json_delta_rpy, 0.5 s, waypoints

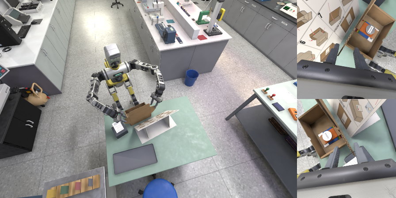R 618 -139 192, 17 47 -87, 94 -34 0, 39. L 618 159 194, 18 -47 -87, -94 -34 -1, 40. Base. Camera 1151 -168 1241, -49 25 -83, 47 88 -1

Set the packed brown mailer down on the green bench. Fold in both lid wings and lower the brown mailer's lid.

{"right": {"position": {"x": 0.0, "y": 0.0, "z": 0.1}, "grip": 0.24}, "left": {"position": {"x": -0.1, "y": 0.1, "z": 0.0}, "grip": 0.27}}
